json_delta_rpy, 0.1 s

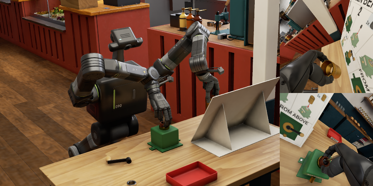R 412 20 953, 0 0 -100, 99 -14 0, 30, tips 15 24 124, 23 69 125, 6 70 125, -10 41 57, -21 40 52. L 432 288 1012, 0 -1 -100, 37 -93 0, 52, tips 16 -13 125, 23 -80 126, 6 -80 125, -10 -43 56, -22 -42 51. Base. Camera 1904 -1037 1736, -80 50 -33, 55 84 -6

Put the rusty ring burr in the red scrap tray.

{"right": {"position": {"x": 0.0, "y": 0.0, "z": 5.9}, "grip": 0.16, "thumb": {"thumb_x": -0.1, "thumb_y": 1.0, "thumb_z": 0.0}, "index": {"index_x": 0.0, "index_y": -1.1, "index_z": 0.1}, "little": {"little_x": -0.5, "little_y": 1.3, "little_z": -1.1}}, "left": {"grip": 0.39}}
